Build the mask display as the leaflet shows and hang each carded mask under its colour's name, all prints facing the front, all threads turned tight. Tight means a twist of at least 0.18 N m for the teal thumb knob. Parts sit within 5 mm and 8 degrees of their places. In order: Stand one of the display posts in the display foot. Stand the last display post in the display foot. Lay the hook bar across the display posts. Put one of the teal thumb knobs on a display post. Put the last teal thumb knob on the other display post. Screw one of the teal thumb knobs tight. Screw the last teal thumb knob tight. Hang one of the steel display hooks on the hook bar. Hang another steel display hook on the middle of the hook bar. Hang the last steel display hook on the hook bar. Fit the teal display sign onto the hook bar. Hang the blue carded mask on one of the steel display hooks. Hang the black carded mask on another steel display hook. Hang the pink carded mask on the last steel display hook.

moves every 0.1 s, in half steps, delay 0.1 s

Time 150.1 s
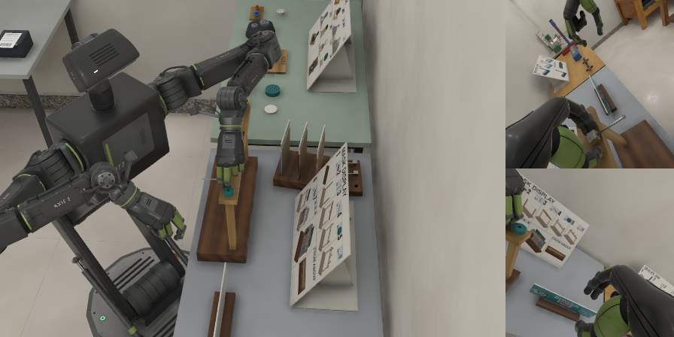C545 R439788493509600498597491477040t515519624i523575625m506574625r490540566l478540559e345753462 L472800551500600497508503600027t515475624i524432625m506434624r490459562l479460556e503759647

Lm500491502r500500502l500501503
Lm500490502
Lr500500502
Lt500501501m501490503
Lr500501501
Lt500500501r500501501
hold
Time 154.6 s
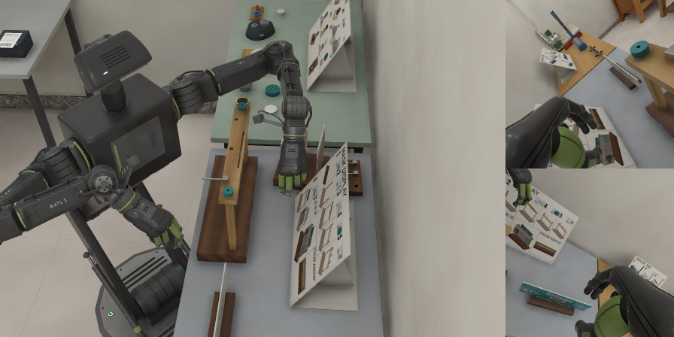C545 R439788487509600497594491467040t515519624i523575625m506574625r490540566l478540559e341753466 L518807552508600496516503599028t515475624i524432625m506431625r490460566l478461559e512770652

L543484580493498478500
L546484586492498479500
L549486586495498482500
L549488586497498483500
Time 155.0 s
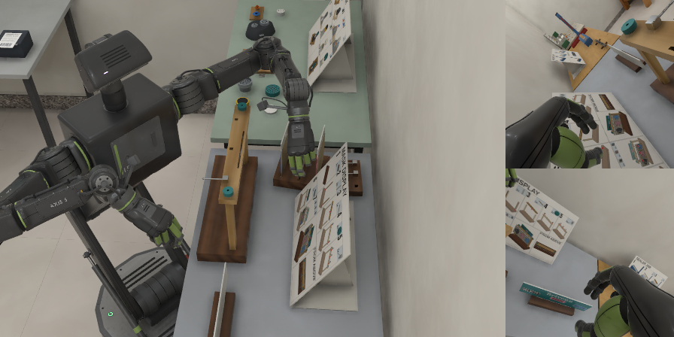C545 R439788487509600497594491467040t515519624i523575625m506574625r490540566l478540559e341753466 L530804570524597490515507599028t515475624i524432625m506431625r490460566l478461559e502776667

L549490586497498486500
L551494586497498489500e455528540
L553500584498498493500e466530525
L556504584498498496500e475520518
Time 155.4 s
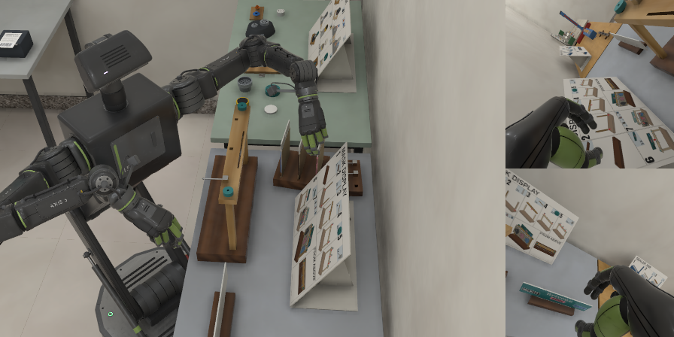C545 R438788487509600497594491467040t515519624i523575625m506574625r490540566l478540559e341753466 L542803588532594488514508599028t515475624i524432625m506431625r490460566l478461559e492782676

L558512578500498500500e483506512
L559524574503496503500e494506503
L562530566503496506500
L562548560506496511500
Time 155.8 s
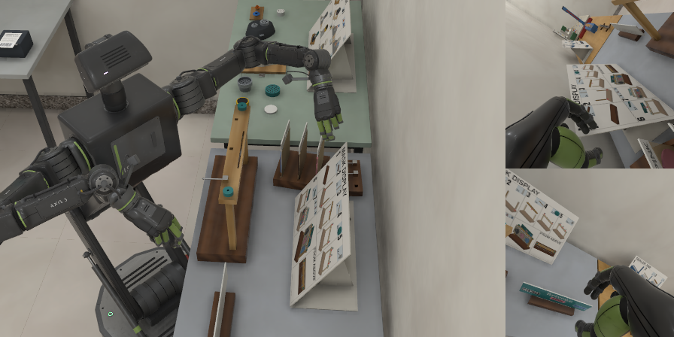C545 R439788487509600497594491467040t515519624i523575625m506574625r490540566l478540559e341753466 L554806603531594488512508599028t515475624i524432625m506431625r490460566l478461559e490783677

L557562547506498514500
L552572535506498517500
L548580522506498517500
L543586513508498515500
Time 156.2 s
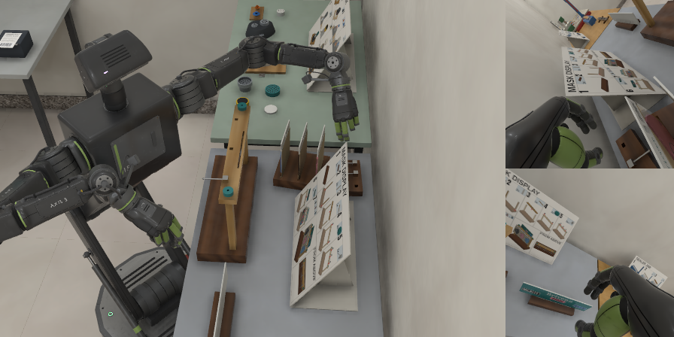C545 R439788487509600497594491467040t515519624i523575625m506574625r490540566l478540559e341753466 L566821612519598492510506599028t515475624i524432625m506431625r490460566l478461559e498779671

L536590506508498515500
L530592500506498514500
L524588495505498513500
L520582494505498510500
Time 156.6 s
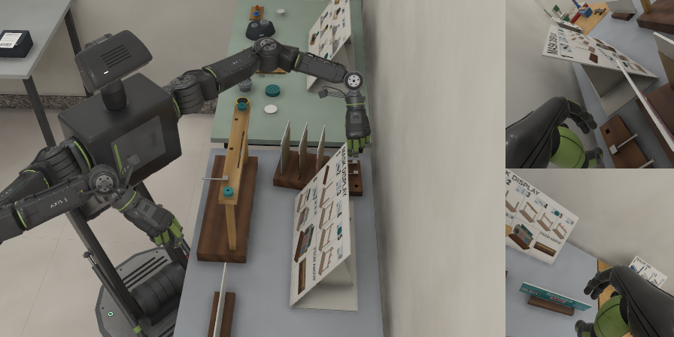C545 R439788487509600497594491467040t515519624i523575625m506574625r490540566l478540559e341753466 L574844612506600497508502600028t515475624i524432625m506431625r490460566l478461559e509776658

L514564494503498508500
L508544494e518526462
L501520496501500501500
L497504500
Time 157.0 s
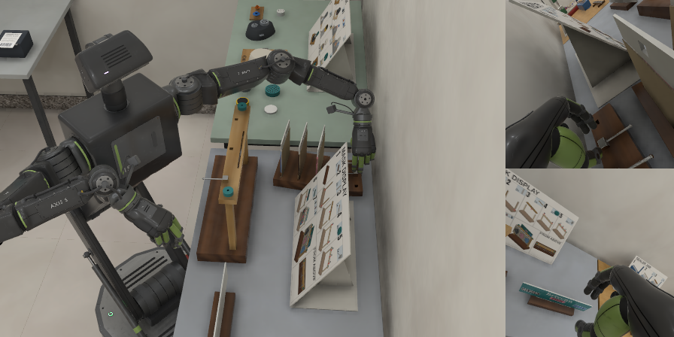C545 R439788487509600497594491467040t515519624i523575625m506574625r490540566l478540559e341753466 L577856611501600499507501600028t515475624i524432625m506431625r490460566l478461559e514781650

hold
L497496500
hold
hold
L499512501
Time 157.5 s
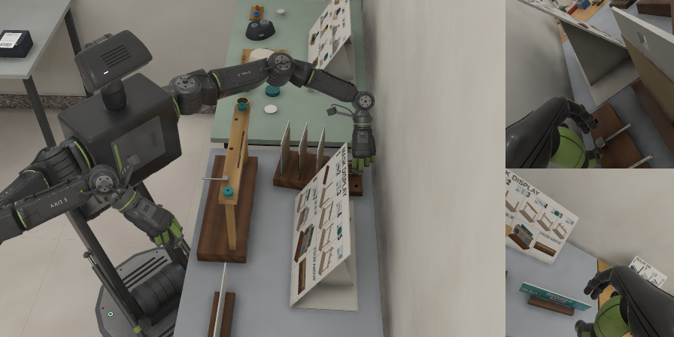C545 R439788487509600497594491467040t515519624i523575625m506574625r490540566l478540559e341753466 L577856611501600499507501600028t515475624i524432625m506431625r490460566l478461559e514781649

L499526501
L499530499e504524487
L497526497t500497500i500503500m500503500e503524491
L496516502t500496499i500501500m500501500r500500499e501516496
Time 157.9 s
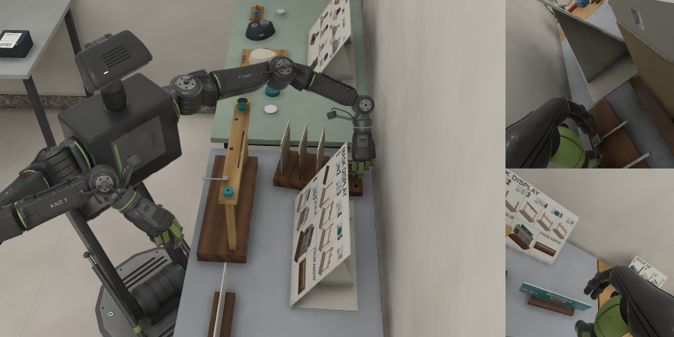C545 R439788487509600497594491467040t515519624i523575625m506574625r490540566l478540559e341753466 L577862611501600499507501600027t515474624i524433625m506432625r490460566l478461559e514785647

L497504500t500497500i500502500m500503500r499500500e499506499
Lt500497500m500501500e501504499
Lt500500501m500502500
Lt500497500i500502500
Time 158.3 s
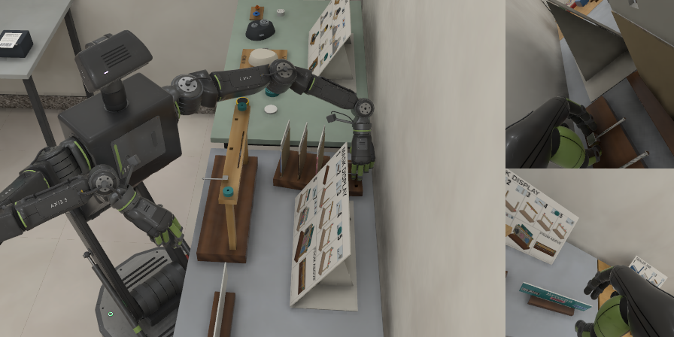C545 R439788487509600497594491467040t515519624i523575625m506574625r490540566l478540559e341753466 L577863611501600499507501600021t515471624i524434625m506434625r490460566l478461559e514786647

Lt501493498i500505499m500504499r500499498l501499498
Lt501488497i499506499m500505499r501500497l501499497
Lt501490497i499505499m500505499
Lr500500497l501500498
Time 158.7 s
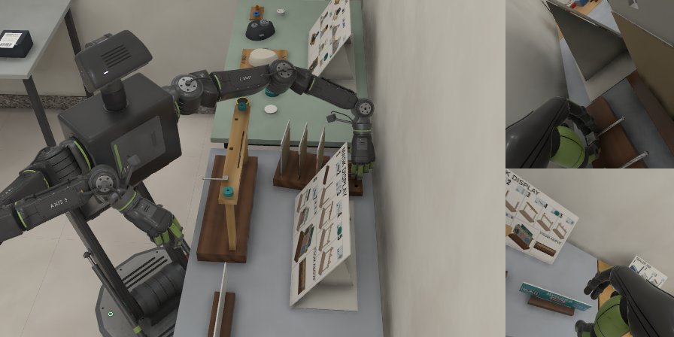C545 R439788487509600497594491467040t515519624i523575625m506574625r490540566l478540559e341753466 L577863611501600499507501600013t515466623i523438625m506438624r490460564l479460557e514786647

L497494500i500505499m500503499r500500497l500500498
L497484500m500504499r500500497l500500498
L499472499t501492498r500500497l500500498
L497466500r500500497l500499498
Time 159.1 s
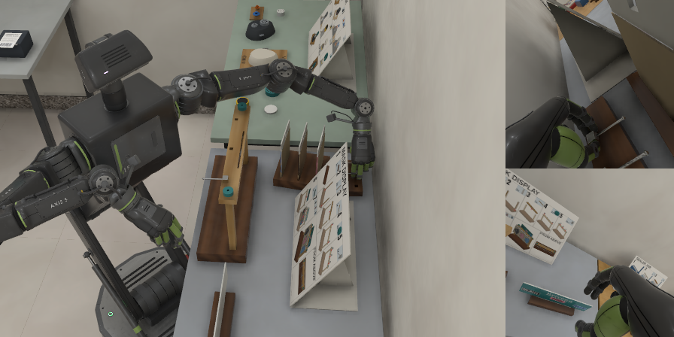C545 R439788487509600497594491467040t515519624i523575625m506574625r490540566l478540559e341753466 L577861611501600499507501600012t515466623i524439625m506438625r490460560l479460554e514784648

L497468500l500499498
L497480500i499505498m500504498r500499498l500499498
hold
hold
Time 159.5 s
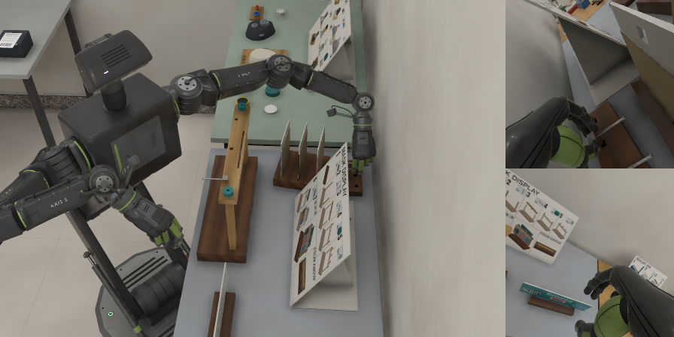C545 R439788487509600497594491467040t515519624i523575625m506574625r490540566l478540559e341753466 L577857611501600499507501600012t515466624i524439625m506439625r490459558l478459552e513783650

Lt501491497i499505499m500504499r499499499l500499499
L496494502
L492476500
L489452498r500498499
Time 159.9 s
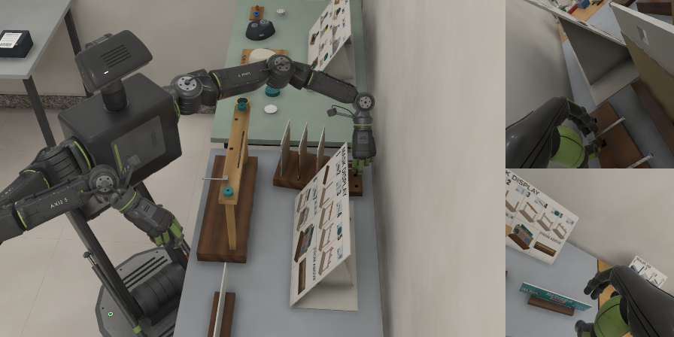C545 R439788487509600497594491467040t515519624i523575625m506574625r490540566l478540559e341753466 L577856611501600499507501600012t516466623i523439625m506439625r490458556l478458551e513782651

L484426496
L480406495
L476398494
L473394491
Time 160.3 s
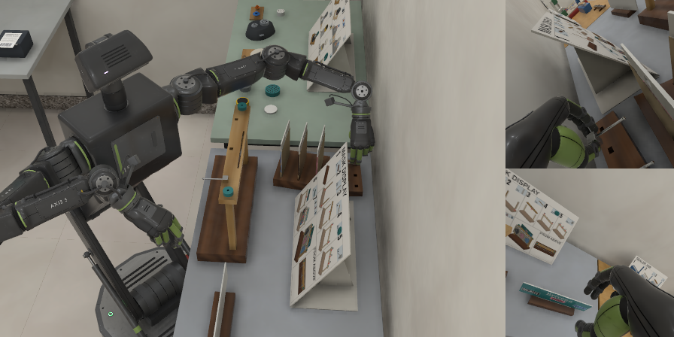C545 R439788487509600497594491467040t515519624i523575625m506574625r490540566l478540559e341753466 L573839611502600499507501600012t516466623i523439625m506439625r490457556l478458551e508777659

L470394488499502501500
L465396484
L461398480
L457400476
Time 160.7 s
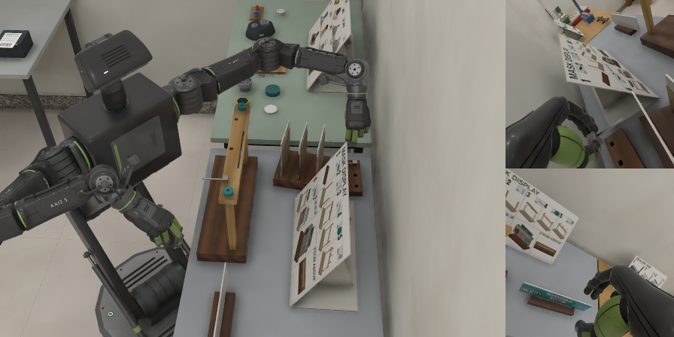C545 R439788487509600497594491467040t515519624i523575625m506574625r490540566l478540559e341753466 L567817608502600499508501600012t516466623i523439625m506439625r490457556l478458551e504775664

L449406469501502501500
L441414464501504501500
L433424457
L427436449499504501500
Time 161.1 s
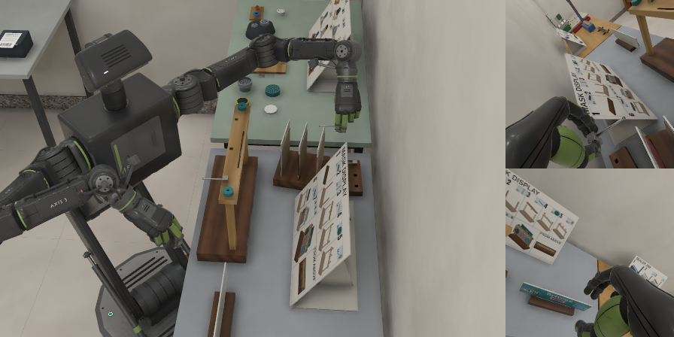C545 R439788487509600497594491467040t515519624i523575625m506574625r490540566l478540559e341753466 L554796601502600500510499600012t516466623i523439625m506439625r490457556l478458551e503774666

L420452442499504501500
L416468441499506501500
L411482437499506501500
L410492436499504501500
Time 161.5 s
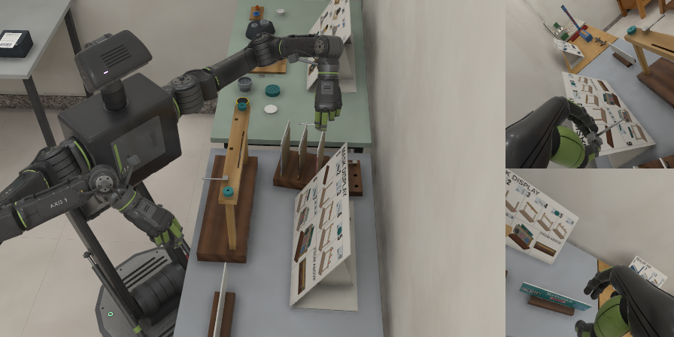C545 R439788487509600497594491467040t515519624i523575625m506574625r490540566l478540559e341753466 L536789588502600500513500599012t516466623i523439625m506439625r490457556l478458551e503774666

L408502437500506503500
L410508438500506503500
L409508440499506501500
L407506441499506501500
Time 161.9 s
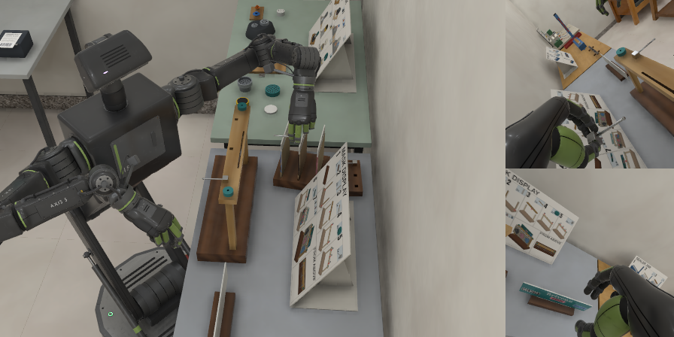C545 R439788487509600497594491467040t515519624i523575625m506574625r490540566l478540559e341753466 L516790575501600500517499598012t516466623i523439625m506439625r490457556l478458551e505773664

L406502443499506501500
L406496443499506501500
L410490450499506501500e525480458
L416484455499506501500
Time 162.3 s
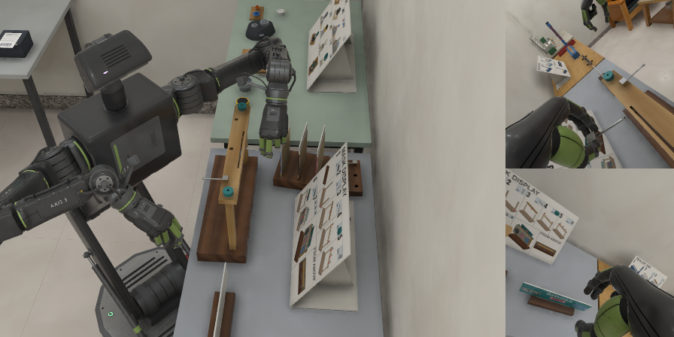C545 R439788487509600497594491467040t515519624i523575625m506574625r490540566l478540559e341753466 L498791565501600500521500598012t516466623i523439625m506439625r490457556l478458551e510771656

L435480467
L454484479500502500500
L476490491
hold
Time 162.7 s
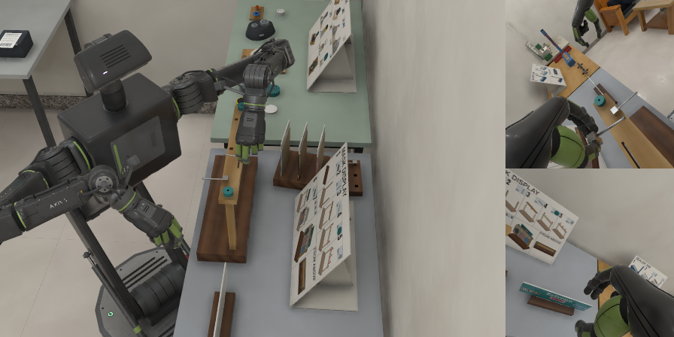C545 R439788487509600497594491467040t515519624i523575625m506574625r490540566l478540559e341753466 L486788558501600500523500597012t516466623i523439625m506439625r490457556l478458551e514767648

L499498501499500501500
hold
B499500501
B490501509
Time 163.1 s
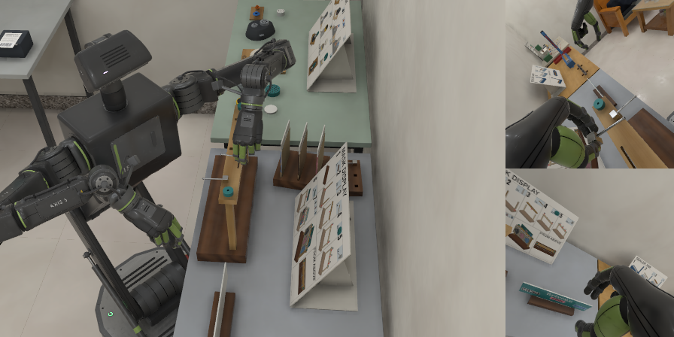C545 R439788487509600497594491467040t515519624i523575625m506574625r490540566l478540559e341753466 L485788558500600500523500597012t516466623i523439625m506439625r490457556l478458551e514767649

B476501523
B464501535
B459501539
Lt501492498m499505498 B465502533
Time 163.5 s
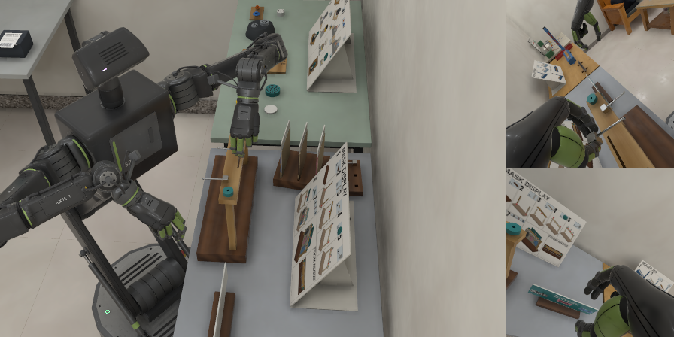C545 R438788499509600498596491474040t515519624i523575625m506574625r490540566l478540559e342753472 L480788574500600500516500599012t516466623i523439625m506439625r490457556l478458551e498767670

B480501519
hold
hold
hold
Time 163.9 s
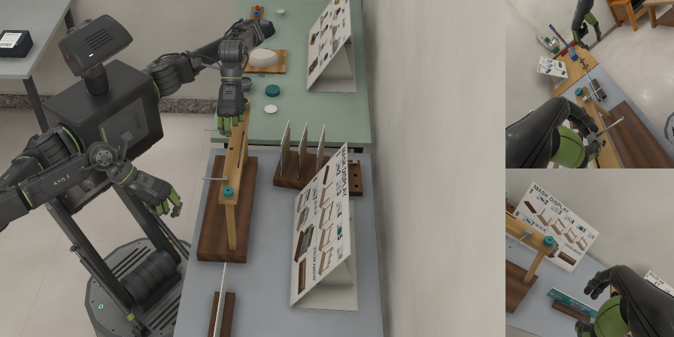C545 R437788508509600498597491479040t515519624i523575625m506574625r490540566l478540559e344753474 L475787584500600499511501599012t516466624i523439625m505440625r490457556l478458551e493767676

hold
hold
hold
hold
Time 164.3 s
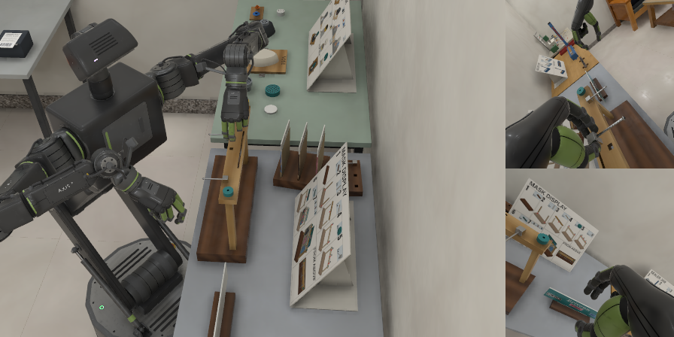C545 R437788507509600498597491479040t515519624i523575625m506574625r490540566l478540559e343753474 L475787584501600499511500599012t516466624i523439625m505440625r490457556l478458551e492767676

hold
hold
R500500497 L500500500
R499500483497504494500 L499510501497502500500
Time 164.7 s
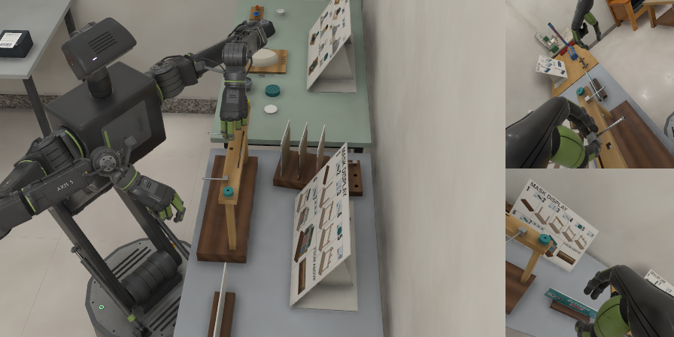C545 R438788507509600498597491479040t515519624i523575625m506574625r490540566l478540559e344753474 L476788583500600500511500599012t516466624i523439625m505440625r490457556l478458551e492767676

R501502463493508490500 L497520503492502500500
R502506439490512485500 L497528503t500490497
R504508419489516479500 L499530501
R503514405488520478500 L499518499
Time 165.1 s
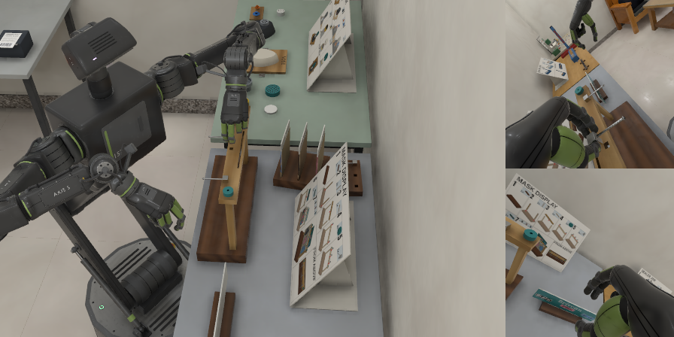C545 R439790494519598490593479471040t515519624i523575625m506574625r490540566l478540559e337758474 L476794583500600496512504599012t515466624i523440625m505440625r490457556l478458551e490770680

R500516400488524478500 L499504499
R499516398492528479500
R498512400497532483500
R498510402501532490500e493506502
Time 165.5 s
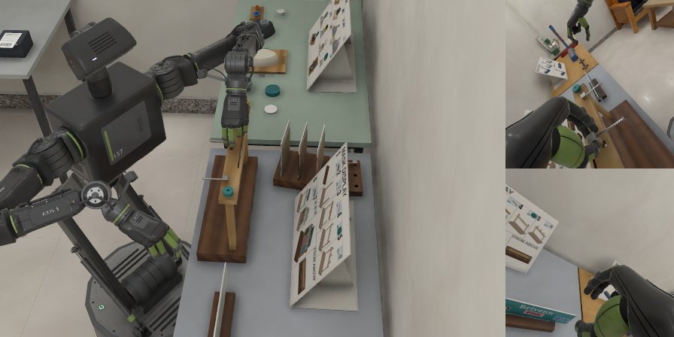C545 R440793474529594481583465457040t515519624i523575625m506574625r490540566l478540559e331765474 L475794583500600496512504599012t515466624i523440625m505440625r490457556l478458551e490770680

R497508410504528498500
R494502429504520501500
R493502452504514501500
R495498476501508499500
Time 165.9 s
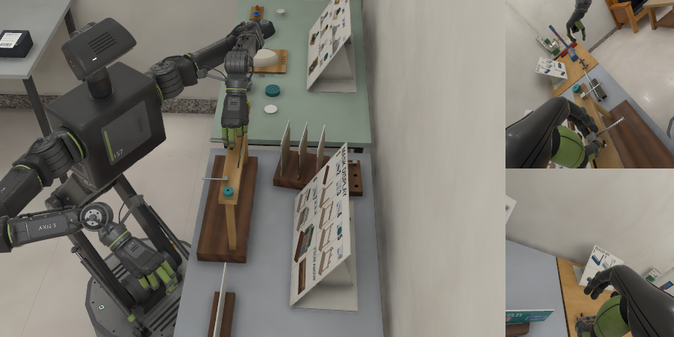C545 R439795456527594479574465442040t515519624i523575625m506574625r490540566l478540559e331765474 L476794583500600496512504599012t515466624i523440625m505440625r490457556l478458551e490770680

hold
hold
R500498503499500501500
hold
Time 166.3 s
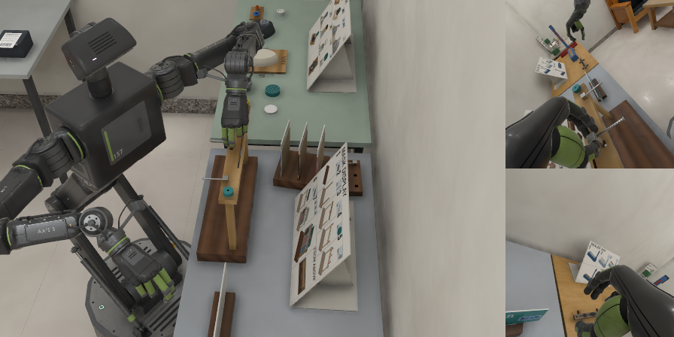C545 R439795454527594478572465440040t515519624i523575625m506574625r490540566l478540559e331765474 L475794583500600496512504599012t515466624i523440625m505440625r490457556l478458551e490770680

R499498501
hold
L497502503
L497504503
